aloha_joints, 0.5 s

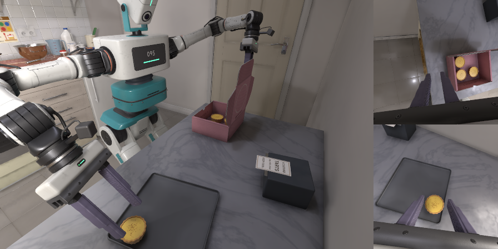R joints 100 80 -102 80 -72 57 -28, 557 -504 872, 52 23 -82, 40 -92 0, 64. L joints 124 54 -112 87 -61 84 -144, 510 278 986, 10 -25 -96, 7 -96 26, 27. Torso joints 261. Base. Camera 811 -626 1242, -52 70 -50, 81 59 -1
[2.162, 0.935, -1.949, 1.520, -1.072, 1.475, -2.519, 0.21, 1.739, 1.399, -1.776, 1.402, -1.257, 0.987, -0.495, 0.50, 0.261, 0.000, 0.000, 0.000]

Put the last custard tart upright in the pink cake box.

[2.162, 0.935, -1.949, 1.521, -1.072, 1.475, -2.519, 0.21, 1.646, 1.371, -1.797, 1.378, -1.225, 0.878, -0.533, 0.54, 0.261, 0.000, 0.000, 0.000]
